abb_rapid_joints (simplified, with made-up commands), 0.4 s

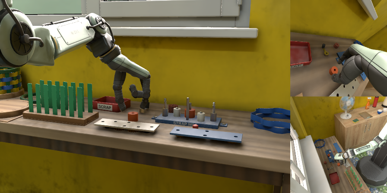R joints 14 12 85 -30 -75 55, 600 -216 52, 0 0 -100, 39 -92 0, 27, tips 20 24 149, 20 88 150, 8 52 89, -13 48 79. Torso joints 698. Camera -351 -340 304, 97 9 -23, 9 -100 0
MoveAbsJ [13.6,12.4,85.2,-30.0,-75.5,55.1], v10, fine, tool0;
g_MoveTo 26.8;
Set_thumb [19.5,24.3,149.0];
Set_index [19.6,88.2,149.8];
Set_middle [7.5,52.3,89.3];
Set_ring [-13.3,48.1,79.4];
Set_torso [697.6];

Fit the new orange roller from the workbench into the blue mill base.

MoveAbsJ [13.7,12.4,82.3,-30.4,-72.8,56.6], v50, fine, tool0;
Set_index [19.1,87.6,149.7];
Set_middle [7.4,52.3,89.4];
Set_ring [-13.3,48.1,79.5];
